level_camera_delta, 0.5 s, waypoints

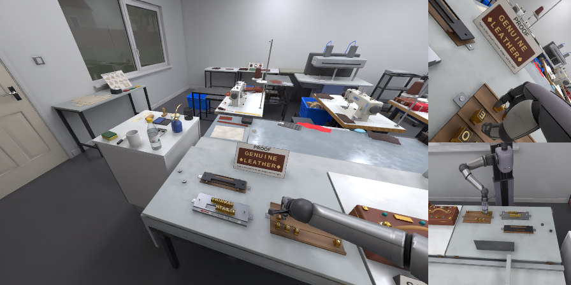R 291 610 360, 0 100 0, 31 0 95, 20, tips 13 17 105, 13 62 105, 5 36 62, -8 34 55. Base. Camera 671, 0 57 82, 100 0 0

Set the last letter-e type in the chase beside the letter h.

R494526502499501499491t500507500i500493501m500500499r500500499 B500500500
